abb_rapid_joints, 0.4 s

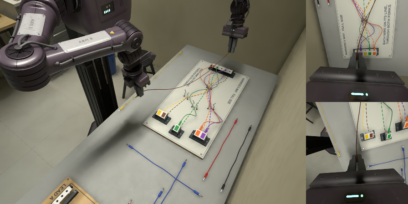R joints 81 50 -94 129 -77 -11 88, 345 -126 185, 3 13 -99, 98 -20 0, 6. L joints 95 62 -110 79 -64 13 7, 549 395 185, 15 -18 -97, -97 17 -18, 6. Torso joints 827. Base. Camera 735 -578 772, -39 55 -74, 82 57 -1
T_ROB_R: MoveAbsJ [80.9,50.1,-93.9,128.8,-77.1,-11.4,88.1], vmax, fine, tool0;
T_ROB_R: g_MoveTo 6.1;
T_ROB_L: MoveAbsJ [94.9,62.4,-109.7,78.6,-63.7,12.5,7.4], vmax, fine, tool0;
T_ROB_L: g_MoveTo 6.0;
Set_torso [826.7];
Set_base [0.0,0.0,0.0];

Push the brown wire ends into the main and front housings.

T_ROB_R: MoveAbsJ [84.8,40.3,-98.4,122.9,-72.2,-11.0,93.5], vmax, fine, tool0;
T_ROB_R: g_MoveTo 0.0;
T_ROB_L: MoveAbsJ [92.3,51.9,-111.8,55.7,-61.4,23.3,-3.3], vmax, fine, tool0;
T_ROB_L: g_MoveTo 0.3;
Set_base [-0.2,0.1,0.0];
